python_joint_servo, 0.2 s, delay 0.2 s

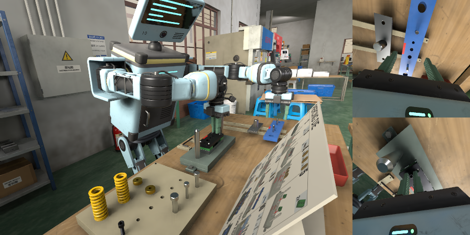R joints 104 11 -92 99 84 -88 -166, 414 22 86, 1 0 -100, 97 -26 1, 11. L joints 105 44 -87 74 86 -88 -55, 586 333 97, 0 0 -100, 100 9 0, 72. Torso joints 460. Base. Camera 784 -653 377, -64 71 -28, 75 66 -6
right.servo_j([1.823, 0.184, -1.600, 1.731, 1.468, -1.543, -2.902])
right.gripper.move(0.011)
left.servo_j([1.825, 0.760, -1.519, 1.283, 1.509, -1.544, -0.960])
left.gripper.move(0.072)
torso.move(0.460)
base.move(0.000, 0.000, 0.000)

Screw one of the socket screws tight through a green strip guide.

right.servo_j([1.782, 0.181, -1.555, 1.725, 1.434, -1.587, -2.051])
right.gripper.move(0.000)
